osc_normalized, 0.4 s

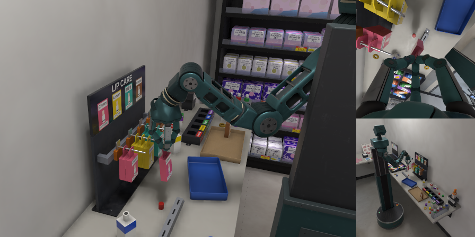R -106 481 256, 1 -1 -100, -4 -100 1, 1, tips 0 -10 152, 7 4 150, -7 4 150. Base. Camera -860 232 708, 88 25 -41, 29 -96 5

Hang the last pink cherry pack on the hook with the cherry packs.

[-0.118, 0.190, -0.048, -0.003, 0.003, 0.066, 1.00, 0.000, 0.000, 0.000, 0.000, 0.000, 0.000, 0.000, 0.000, 0.000, 0.000, 0.000, 0.000]
